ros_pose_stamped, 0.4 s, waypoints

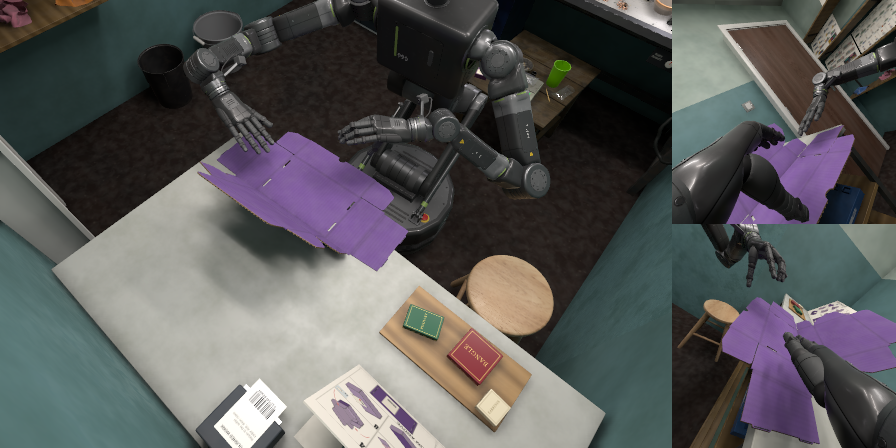R 571 -231 891, 5 28 -96, 17 94 28, 30, tips 56 104 74, 27 145 96, 4 153 102, -17 145 97, -40 121 88. L 444 39 954, 48 -52 -71, -48 52 -71, 96, tips 15 11 123, 21 -101 126, 4 -103 125, -12 -104 122, -28 -102 104. Base. Camera 1083 430 1804, -41 -29 -86, -61 80 2
right_pose: {position: {x: 0.5710, y: -0.2313, z: 0.8914}, orientation: {x: 0.088, y: 0.986, z: 0.143, w: 0.013}}
right_gripper: {position: 0.0302}
right_thumb: {thumb_x: 0.0556, thumb_y: 0.1036, thumb_z: 0.0744}
right_index: {index_x: 0.0271, index_y: 0.1446, index_z: 0.0959}
right_middle: {middle_x: 0.0042, middle_y: 0.1531, middle_z: 0.1022}
right_ring: {ring_x: -0.0174, ring_y: 0.1447, ring_z: 0.0975}
right_little: {little_x: -0.0395, little_y: 0.1210, little_z: 0.0877}
left_pose: {position: {x: 0.4440, y: 0.0388, z: 0.9545}, orientation: {x: -0.336, y: 0.861, z: -0.356, w: 0.139}}
left_gripper: {position: 0.0960}
left_thumb: {thumb_x: 0.0149, thumb_y: 0.0106, thumb_z: 0.1233}
left_index: {index_x: 0.0211, index_y: -0.1010, index_z: 0.1258}
left_middle: {middle_x: 0.0045, middle_y: -0.1027, middle_z: 0.1247}
left_ring: {ring_x: -0.0121, ring_y: -0.1035, ring_z: 0.1216}
left_little: {little_x: -0.0283, little_y: -0.1022, little_z: 0.1035}
base: {forward: 0.0000, left: 0.0000, turn_left: 0.000}

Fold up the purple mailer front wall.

right_pose: {position: {x: 0.5746, y: -0.1650, z: 0.8751}, orientation: {x: 0.087, y: 0.988, z: 0.125, w: 0.014}}
right_gripper: {position: 0.0303}
right_thumb: {thumb_x: 0.0559, thumb_y: 0.1039, thumb_z: 0.0745}
right_index: {index_x: 0.0271, index_y: 0.1458, index_z: 0.0949}
right_ring: {ring_x: -0.0177, ring_y: 0.1444, ring_z: 0.0978}
right_little: {little_x: -0.0400, little_y: 0.1230, little_z: 0.0850}
left_pose: {position: {x: 0.4391, y: 0.0369, z: 0.9400}, orientation: {x: -0.324, y: 0.865, z: -0.358, w: 0.134}}
left_gripper: {position: 0.0791}
left_thumb: {thumb_x: 0.0151, thumb_y: -0.0010, thumb_z: 0.1245}
left_index: {index_x: 0.0210, index_y: -0.0939, index_z: 0.1256}
left_middle: {middle_x: 0.0045, middle_y: -0.0928, middle_z: 0.1253}
left_ring: {ring_x: -0.0121, ring_y: -0.0928, ring_z: 0.1214}
left_little: {little_x: -0.0275, little_y: -0.0946, little_z: 0.1070}
